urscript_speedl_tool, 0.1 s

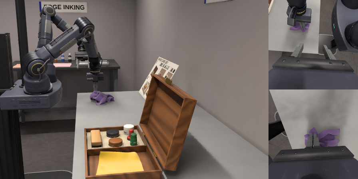R -258 459 1847, 1 100 0, 98 -1 18, 2. L -364 324 2002, 12 77 -63, -98 0 -18, 69. Base. Camera 1366, 0 24 97, 100 -1 0

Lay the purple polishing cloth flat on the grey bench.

speedl(in_tool([0.001, -0.003, -0.173, -0.03, 0.02, -0.05]), a=5) # right
rq_move(255) # right
speedl(in_tool([0.000, 0.000, 0.000, 0.00, 0.00, 0.00]), a=5) # left
rq_move(94) # left
set_base([0.000, 0.000, 0.00])
